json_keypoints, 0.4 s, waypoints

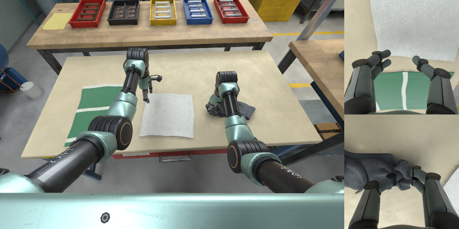R 579 -227 814, 1 -3 -100, -22 98 -3, 0, tips 0 -5 140, 12 10 144, -12 9 144. L 625 125 884, 0 -3 -100, -100 0 0, 46, tips 0 32 145, 12 -31 147, -12 -31 147. Base. Head 0 58. Camera 122 1 1509, 53 0 -85, 0 -100 0
{"right": {"points": [577.3, -223.6, 934.3, 581.1, -237.2, 814.7, 576.7, -217.7, 814.0], "thumb": [0.0, -5.3, 140.5], "index": [11.5, 9.8, 143.9], "middle": [-11.5, 9.4, 144.2]}, "left": {"points": [625.4, 129.1, 1003.6, 592.2, 125.0, 883.7, 658.2, 125.0, 883.7], "thumb": [0.0, 32.1, 145.5], "index": [11.5, -31.1, 147.0], "middle": [-11.5, -30.9, 146.9]}, "base": [0.0, 0.0, 0.000], "head": [0.001, 1.013]}

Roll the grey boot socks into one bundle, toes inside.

{"right": {"points": [577.3, -227.6, 936.6, 580.7, -241.2, 817.0, 576.3, -221.7, 816.3], "thumb": [0.0, 12.7, 130.8], "index": [11.5, -7.2, 136.9], "middle": [-11.5, -8.7, 136.6]}, "left": {"points": [626.3, 128.3, 1003.1, 592.8, 124.4, 883.2, 659.2, 124.4, 883.1], "thumb": [0.0, 32.2, 145.5], "index": [11.5, -30.9, 147.0], "middle": [-11.5, -30.8, 146.9]}, "base": [-0.1, -0.1, 0.000]}
